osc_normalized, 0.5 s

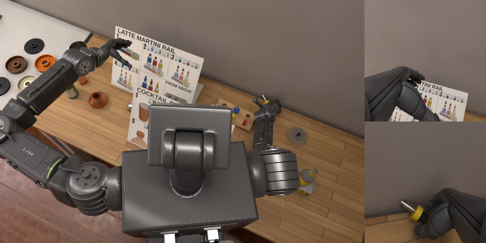R 532 -442 16, 46 5 -89, 34 -93 12, 17, tips 13 18 105, 13 59 106, 5 37 62, -8 33 55, -18 33 50. L 578 151 410, 1 -77 -64, -100 -1 0, 81, tips 13 10 103, 18 -89 104, 3 -90 105, -11 -90 102, -23 -88 86. Base. Camera -85 22 1243, 42 -4 -91, -9 -100 0

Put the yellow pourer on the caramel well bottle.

[0.000, 0.000, 0.000, 0.000, 0.000, 0.000, 1.00, 0.000, 0.032, -0.001, 0.007, -0.044, 0.001, 0.000, 0.000, 0.000, 0.000, 0.000, 0.000, 0.000, 0.000, 0.000, 0.000, 0.000, 0.000, 0.000, 0.000, 0.000, -1.00, 0.000, 0.000, 0.000, 0.000, 0.000, 0.000, 0.000, 0.000, 0.000, 0.000, 0.000, 0.000, 0.000, 0.000, 0.000, 0.000, 0.000, 0.000]
